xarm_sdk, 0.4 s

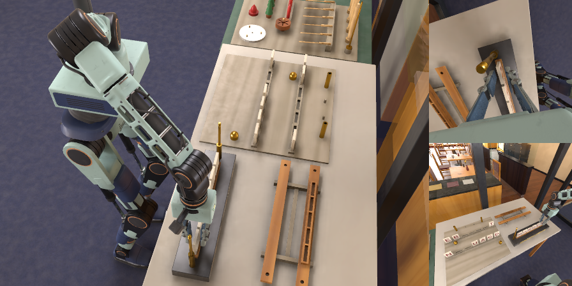R 400 -410 90, 1 -4 -100, -100 -1 -1, 26. Base. Camera 565 -934 1145, -14 62 -77, 98 22 0
arm.set_servo_cartesian([399.9, -409.8, 90.0, -179.6, -2.3, -89.3])
arm.set_gripper_position(161)
base.move(0.0, 0.0, 0.0)

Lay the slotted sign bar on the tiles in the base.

arm.set_servo_cartesian([418.1, -401.4, 126.4, -179.6, -3.1, -89.3])
arm.set_gripper_position(321)
